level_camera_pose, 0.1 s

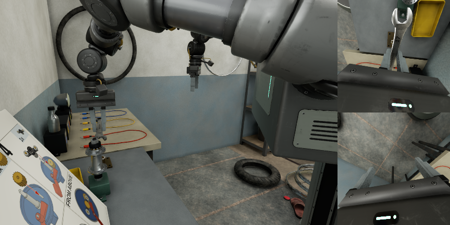R 145 138 1045, 0 100 0, -29 0 -96, 110. L -226 208 579, 0 100 0, -95 0 -32, 17. Camera 1146, 0 26 97, 100 -1 0
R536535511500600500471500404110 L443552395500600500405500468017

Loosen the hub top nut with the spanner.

R536534511500600500471500404110 L453559393500600500405500468000
